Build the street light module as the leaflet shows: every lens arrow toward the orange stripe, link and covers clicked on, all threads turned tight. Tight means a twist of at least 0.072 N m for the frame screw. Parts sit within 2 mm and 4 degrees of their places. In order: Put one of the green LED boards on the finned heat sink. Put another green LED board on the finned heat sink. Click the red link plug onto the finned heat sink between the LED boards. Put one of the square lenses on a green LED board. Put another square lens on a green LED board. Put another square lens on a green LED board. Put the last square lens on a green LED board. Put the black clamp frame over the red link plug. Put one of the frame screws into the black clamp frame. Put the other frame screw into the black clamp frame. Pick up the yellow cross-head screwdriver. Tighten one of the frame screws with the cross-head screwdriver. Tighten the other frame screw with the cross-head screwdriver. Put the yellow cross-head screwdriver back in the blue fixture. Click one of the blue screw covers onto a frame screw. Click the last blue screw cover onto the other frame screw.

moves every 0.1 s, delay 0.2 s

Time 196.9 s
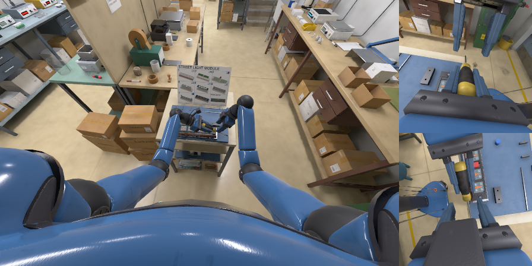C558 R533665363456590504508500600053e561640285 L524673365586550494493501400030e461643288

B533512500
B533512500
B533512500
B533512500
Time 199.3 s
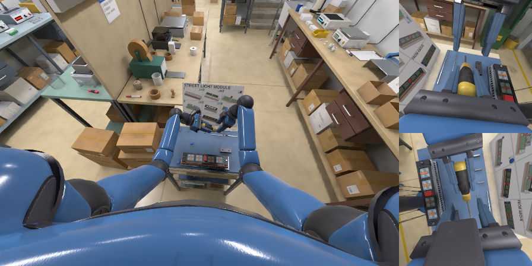C558 R533665363456590504508500600053e560640286 L523673365586550494493501400030e461643289

R491516502
R491517501501500501500
R491516500
R493513500
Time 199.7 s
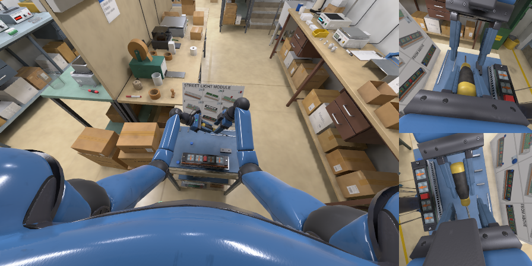C558 R529671364456590504508500600053e559641286 L523673365586550494493501400030e461643289

R497507501
R499502500
hold
hold
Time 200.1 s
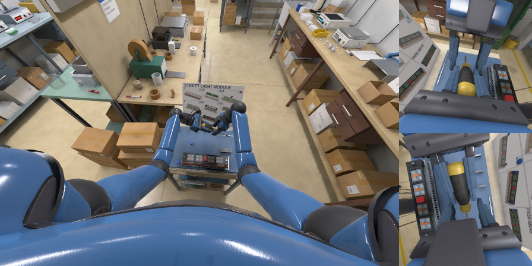C558 R527676365456589504508499600053e559641284 L523673365586550494493501400030e461643289

R500499500500500500460
R500500500500500500460
R500500500500500500460
R500500500500500500460
R500499500500500500471
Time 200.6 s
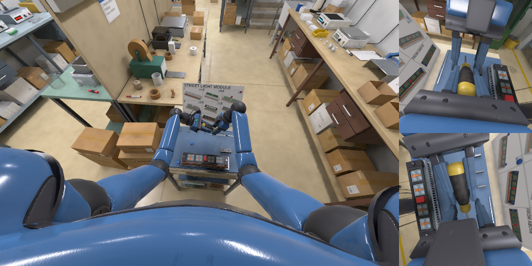C558 R527676365456589504508499600036e559641285 L523673365586550494493501400030e461643289

R500499500
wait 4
L500500499500500500530
hold
hold
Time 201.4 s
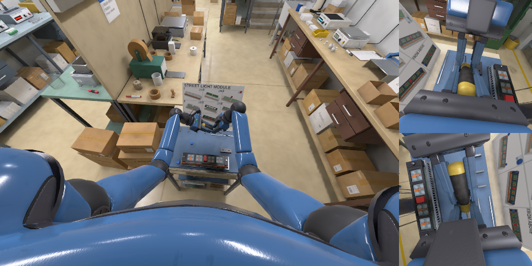C558 R527676365456590504508499600023e559641285 L523673365586550494493501400030e461643289

hold
hold
hold
hold
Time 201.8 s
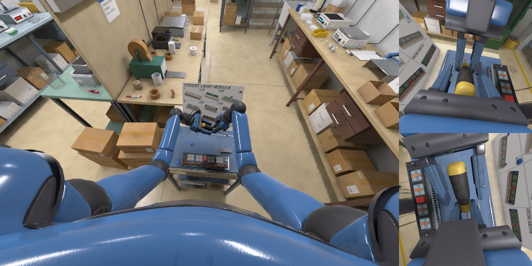C558 R527676365456589504508499600023e559641285 L523673365586550494493501400060e461643289

hold
L494496500
L486491501
L474485502
L465480503
L464482503499500501500
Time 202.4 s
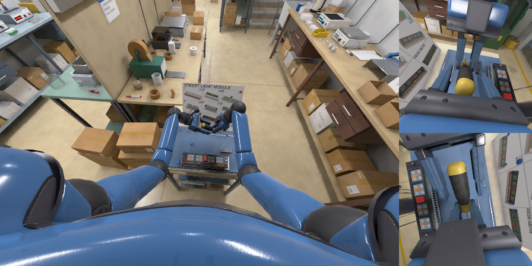C558 R527676365456589504508499600023e558641285 L520671365586550494493501400060e459644289

R500500500500500499500 L466489502499499503500
R505504503499500497500 L465506502497498509500
R512509508499500493500 L461522501494496516500
R522518515499501487500 L451531499493493522500
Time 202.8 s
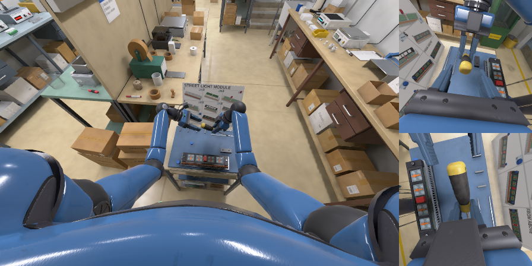C558 R527676365456590504508499600023e559641285 L505664366585552495494500400060e455643290

R530526521498501481500 L442535496492490525500
R535529524498500478500 L438534491493489527500
R535531524498500478500 L436530487494488528500
R527537519499500483500 L434524483495487528500
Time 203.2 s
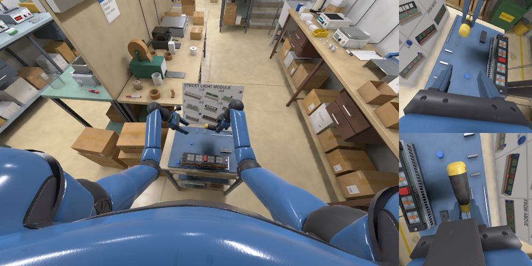C558 R536684371473596502508500600023e557637291 L483676365566575496506489401060e451644289

R518540512500500489500 L434519479496487528500
R509531505501500494500 L436514474498487527500
R503519501 L440509472499487525500
R501510500 L452504476500490520500
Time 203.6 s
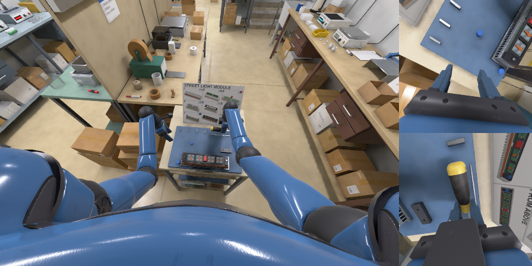C558 R548701379498600499508501600023e556629301 L455688357531595498530488405060e449647281

R500504500500501500500 L467501483500493514500
L483501492500496508500
L495501499
hold
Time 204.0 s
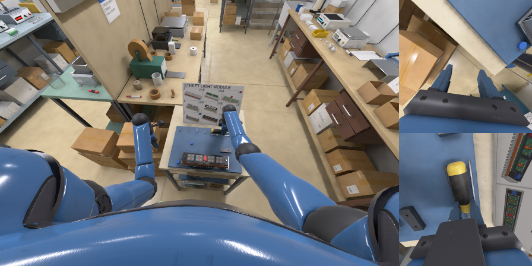C558 R548706381500600500509500600023e556627304 L434690348503600500547498412060e449650273

hold
hold
hold
hold
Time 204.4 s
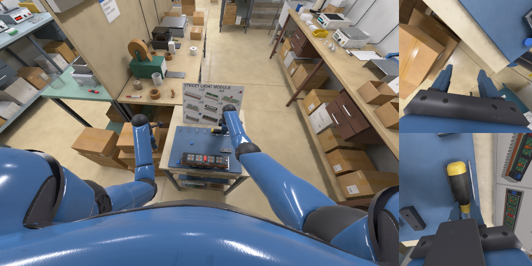C558 R548706380500600500509500600023e556627304 L432690347500600500548500412060e449650271

hold
L501501501
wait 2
L500500501
hold
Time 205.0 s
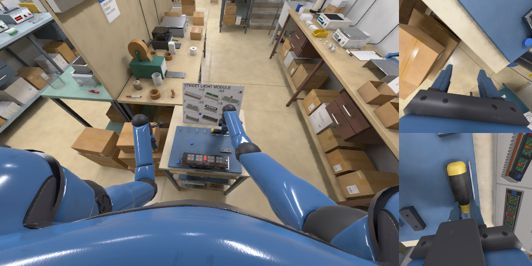C558 R548706381500600500509500600023e556627304 L433690347500600500548500412060e449650271

R500503500500500500531
hold
hold
hold
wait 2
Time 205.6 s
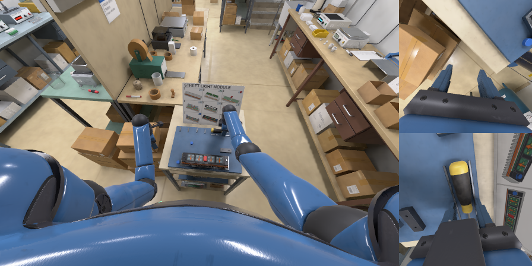C558 R548706380500600500509500600052e556627304 L433690347500600500548500412060e449650271

hold
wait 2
R500490499
R500481500500500500479
R500481500
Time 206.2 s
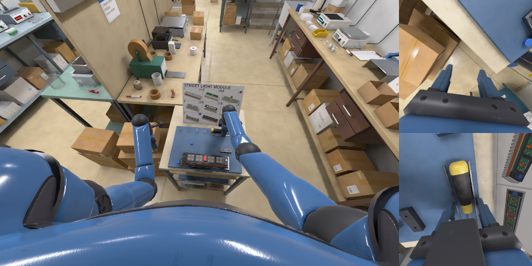C558 R548706380500600500509500600054e556627303 L433690347500600500548500412060e449650271

R499486499500501500500
R492493497500506500500
R482498494500513500500
R467500488500526500500
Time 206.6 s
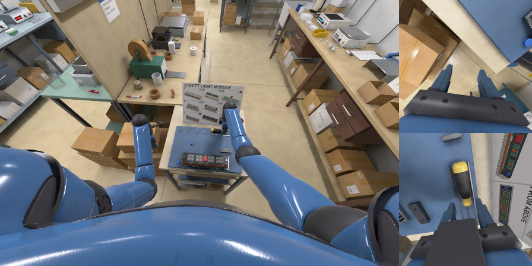C558 R548699380500600500511500599042e556629301 L433690347500600500548500412060e449650271

R453500482500537500500
R444500478500543500500
R441499478500547500500
R441500478500547500500
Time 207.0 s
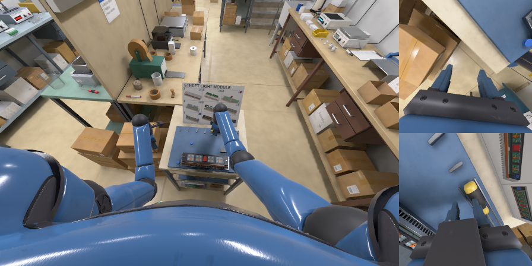C558 R531699373500600500552500585033e550632296 L433690347500600500548500412060e449650271

R442500479500546501500
R446500480500543501500
R451500482500539501500
R464504486500530501500
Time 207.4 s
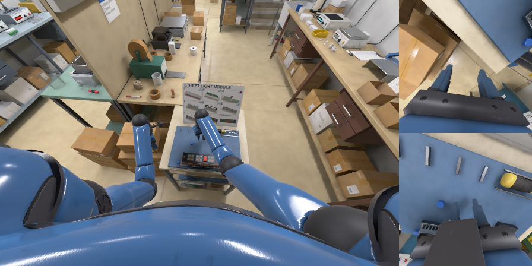C558 R505699364500600500595499531033e540634291 L433690347500600500548500412060e449650271

R479509492499518500500
R491509496499508500500
R498505499
hold
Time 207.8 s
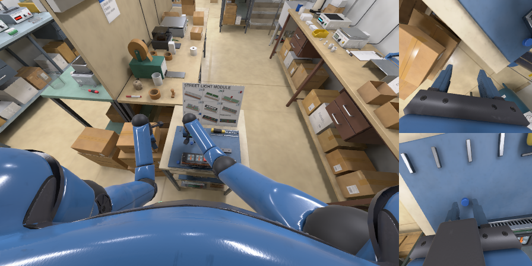C558 R492701358501600500600499493033e532632290 L433690347500600500548500412060e449650271

hold
hold
hold
hold
R500506499
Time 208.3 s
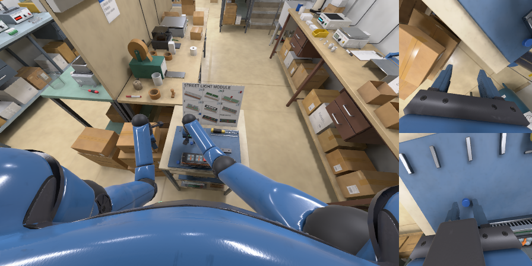C558 R491702358500600500600500492033e531632290 L433690347500600500548500412060e449650271

R500511497501501501500
R500511498
R500508499500500500500
R500504499
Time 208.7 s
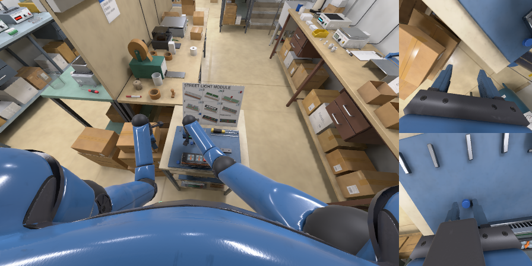C558 R492705357500600500600500492033e532632290 L433691347500600500548500412060e449650271

hold
hold
R500500500500500500476
hold
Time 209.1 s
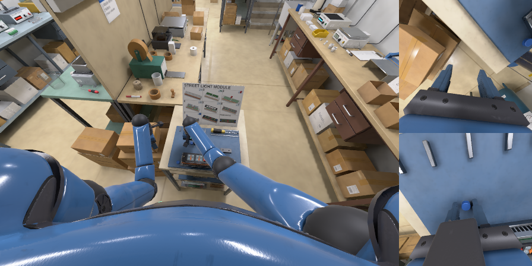C558 R492707357500600500600500492033e532632290 L433690347500600500548500412060e449650271

hold
hold
hold
hold
hold
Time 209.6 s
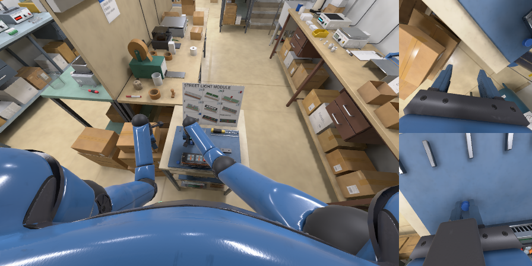C558 R491707357500600500600500492020e531632290 L433690347500600500548500412060e449650271

hold
R504489497500501500500
R510478494500502500500
R518468488500503500500
R527463482500505500500
R537473475500507500500
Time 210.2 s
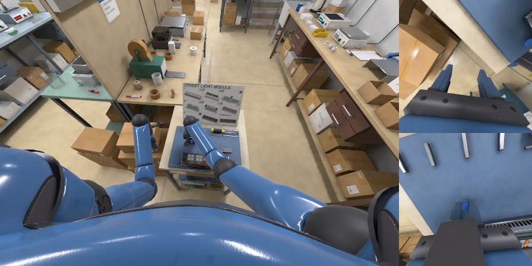C558 R494702356500600500600500490020e534634287 L433691347500600500548500412060e449650271

R545488469499508499500
R552497465499509499500
R555499464499510500500
R555500463499510500500
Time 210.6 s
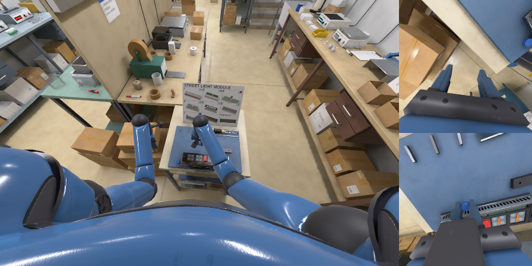C558 R509691346499600501598501481020e544644275 L433690347500600500548500412060e449650271

R553500464499510499500
R546500469499509499500
R537500475499507499500
R527501482500505499500
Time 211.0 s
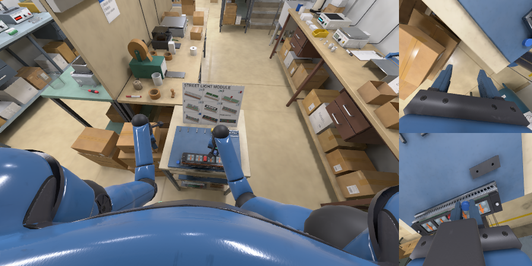C558 R532690331499600501594501466020e556652257 L433690347500600500548500412060e449650271

R519501488500504499500
R511500494
R504500497
hold
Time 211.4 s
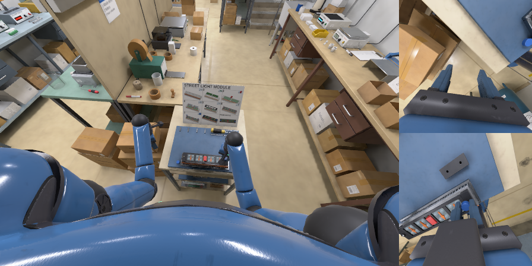C558 R545690323500600501591501458020e560653247 L433690347500600500548500412060e449650271

hold
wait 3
R501500500
R501502500
R501504500
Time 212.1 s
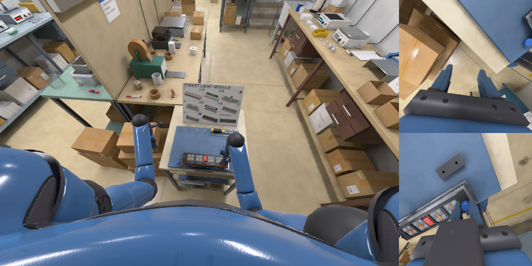C558 R546690322500600500591500458020e560653246 L433690347500600500548500412060e449650271

R500506500
R500508499
R500508499
R500507500
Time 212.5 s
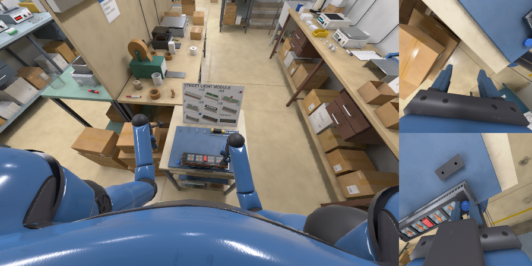C558 R547692322500600500591500458020e561653246 L433690347500600500548500412060e449650271

R500509500
R500509500
hold
hold
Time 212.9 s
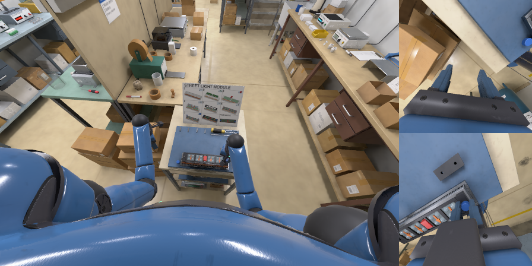C558 R547693323500600501591500458020e561653246 L433690347500600500548500412060e449650272

R500506500
R500503500
R500500500
R500498500
hold
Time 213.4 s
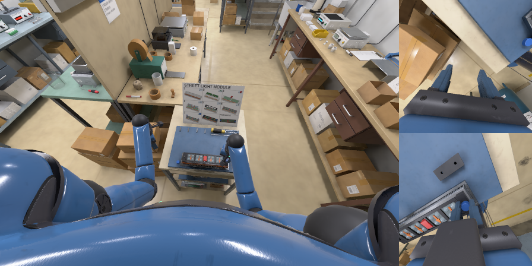C558 R547693322500600500591500458020e561653246 L433690347500600500548500412060e449650271

hold
hold
R500498500500500500511
hold
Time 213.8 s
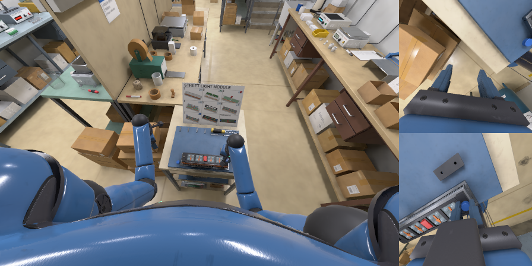C558 R547693322500600500591500458020e561653245 L433690347500600500548500412060e449650271

hold
hold
hold
hold
hold
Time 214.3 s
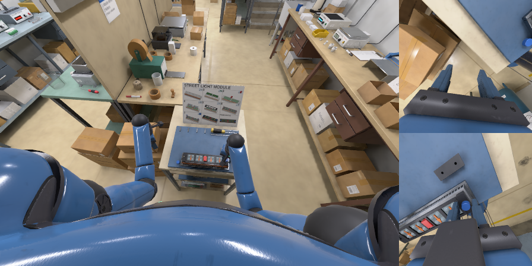C558 R547693322500600500591500458031e561653246 L433690347500600500548500412060e449650271

hold
R500493500 L489500500500497500500
R498488500500501500496 L478500501500494500500
R491491500500504500500 L471500502500493500500
R481497500500508500500 L471499502500493500500
R465499501500516500500 L482500501500495500500
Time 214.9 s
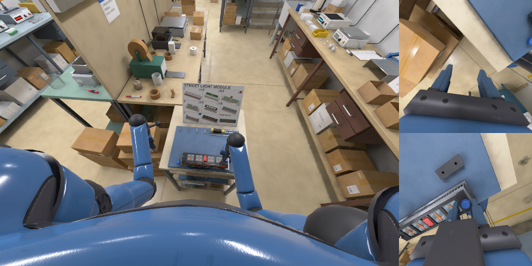C558 R546690322500600500590500457031e560653246 L428691347500600500551500414060e448650272

R450500501500523501500 L494500501
R440500501500528501500
R434499502500530501500
R432499501500531501500
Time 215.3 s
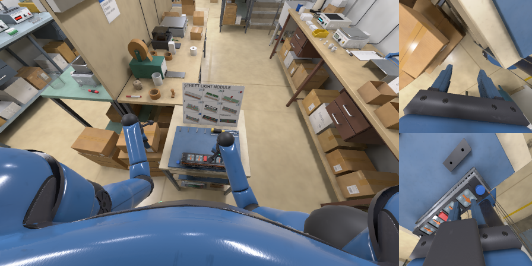C558 R532689322500600500578500437027e558653250 L420691347501600500558499418060e445649274

R432500501500532501500
R431500502500532501500
R433499501500531501500
R440500501500527501500
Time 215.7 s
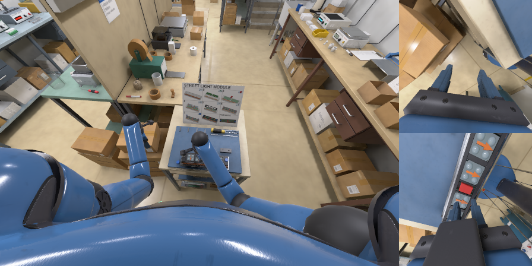C558 R502689322500600500541500409027e547650259 L420690348500600500557500418060e445649274

R450504501500523501500
R466518501500516501500
R482530501500509501500
R494527500
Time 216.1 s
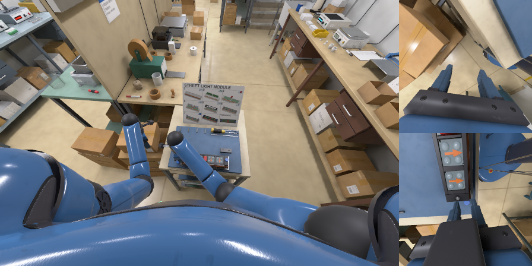C558 R476690322501600500500500400027e533644267 L420691348500600500557499418060e445649274

R499518500
R500509500
R500503500
hold
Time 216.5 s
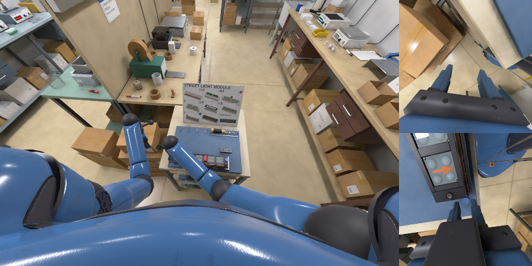C558 R471701322500600500492500400027e530643268 L420691348500600500557499418060e445649274

hold
hold
hold
hold
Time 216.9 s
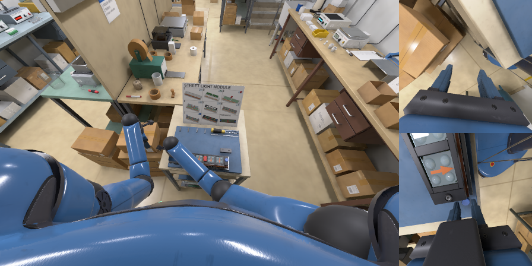C558 R471702323500600500492500400027e530643268 L420691348500600500557499418060e445649274

L500499499
hold
hold
L500500499
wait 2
R500505500
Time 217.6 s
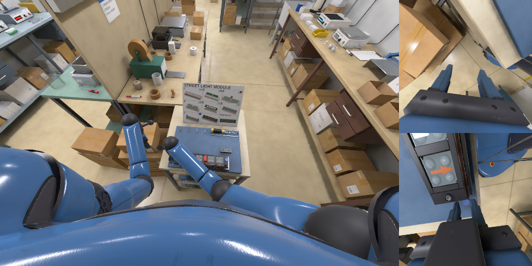C558 R471702323500600500492500400027e530643268 L420690347500600500557499418060e445649274

R501511499
R501512499
R500510500
hold
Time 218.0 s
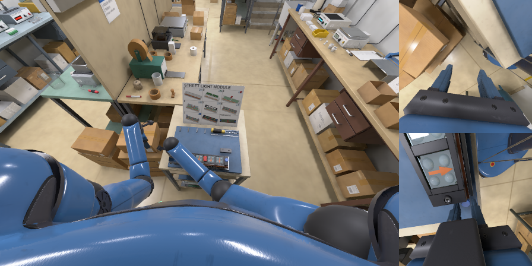C558 R471704323500600500492500400027e530643268 L420690347500600500557499418060e445649274

R500501500
R500500500500500500483
hold
hold
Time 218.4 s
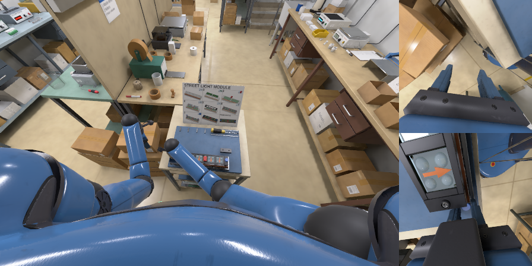C558 R471707323500600500492500400027e530643268 L420690347500600500557499418060e445649274

hold
hold
hold
R501489499
R501478500500501500500
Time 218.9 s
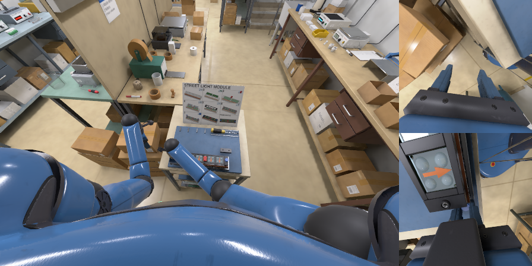C558 R471707323500600500492500400020e530643268 L420690347500600500557499418060e445649274

R503468501
R505463502500501499500
R508473503500502499500
R510487504500503500500
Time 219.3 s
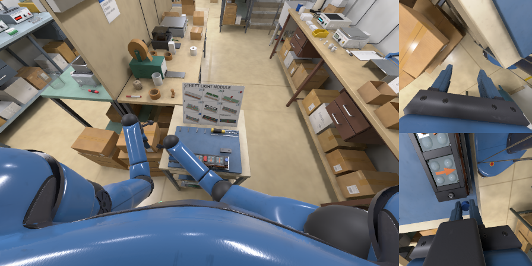C558 R472696323500600500491500400020e531643268 L420690347500600500557499418060e445649274

R513496505499503500500
R514499506499503500500
R513499505500503500500
R511499504
